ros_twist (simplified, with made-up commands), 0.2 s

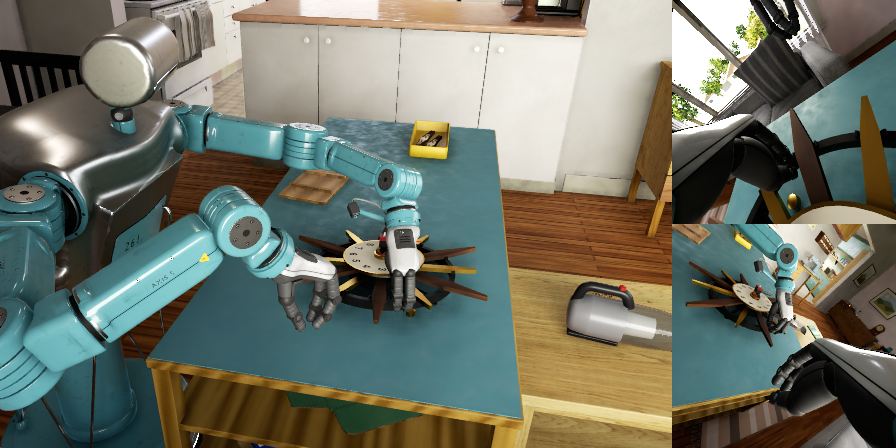R 601 -253 151, 0 0 -100, 71 70 0, 7, tips 15 36 124, 24 58 125, 6 57 125. L 714 -33 45, 3 -9 -100, -32 94 -10, 2, tips 15 -38 124, 20 -54 125, 4 -54 125. Base. Camera 772 -893 655, -18 87 -47, 98 21 1

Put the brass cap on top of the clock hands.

right_twist: {linear: {x: 0.000, y: 0.000, z: 0.000}, angular: {x: 0.00, y: 0.00, z: 0.00}}
right_gripper: {position: 0.006}
right_thumb: {thumb_x: 0.000, thumb_y: 0.000, thumb_z: 0.000}
right_index: {index_x: 0.000, index_y: 0.000, index_z: 0.000}
right_middle: {middle_x: 0.000, middle_y: 0.000, middle_z: 0.000}
left_twist: {linear: {x: -0.001, y: -0.001, z: 0.003}, angular: {x: 0.00, y: 0.00, z: 0.00}}
left_gripper: {position: 0.000}
left_thumb: {thumb_x: 0.000, thumb_y: 0.000, thumb_z: 0.000}
left_index: {index_x: 0.000, index_y: 0.000, index_z: 0.000}
left_middle: {middle_x: 0.000, middle_y: 0.000, middle_z: 0.000}
cmd_vel: {linear: {x: 0.000, y: 0.000}, angular: {z: 0.00}}
